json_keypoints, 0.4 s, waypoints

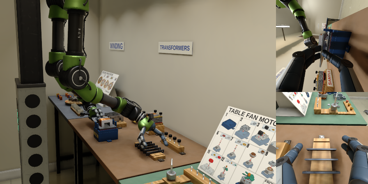R 393 -328 879, -1 -80 -60, -99 -6 9, 104, tips 0 -61 145, 12 60 147, -12 60 147. L 264 110 912, 0 -100 5, 0 -5 -100, 0, tips 0 7 143, 12 -7 146, -12 -7 146. Base. Camera -216 -1375 1340, 44 88 -17, 90 -44 2
{"right": {"points": [394.1, -232.4, 951.2, 455.3, -324.3, 873.2, 331.6, -331.9, 884.4], "thumb": [0.0, -61.4, 145.2], "index": [11.5, 60.4, 146.7], "middle": [-11.5, 59.9, 146.6]}, "left": {"points": [263.5, 230.0, 906.1, 263.7, 109.7, 902.1, 263.7, 110.7, 922.1], "thumb": [0.0, 7.3, 143.3], "index": [11.5, -7.5, 145.7], "middle": [-11.5, -7.4, 145.9]}, "base": [0.0, 0.0, 0.000]}

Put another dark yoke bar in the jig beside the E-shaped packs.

{"right": {"points": [393.5, -233.4, 948.1, 455.1, -325.0, 870.2, 331.5, -332.9, 880.9], "thumb": [0.0, -61.6, 145.0], "index": [11.5, 60.0, 146.0], "middle": [-11.5, 59.8, 146.3]}, "left": {"points": [263.4, 230.2, 905.3, 263.6, 109.9, 901.9, 263.7, 111.0, 921.9], "thumb": [0.0, -17.8, 128.3], "index": [11.5, 18.4, 129.9], "middle": [-11.5, 18.5, 130.0]}}
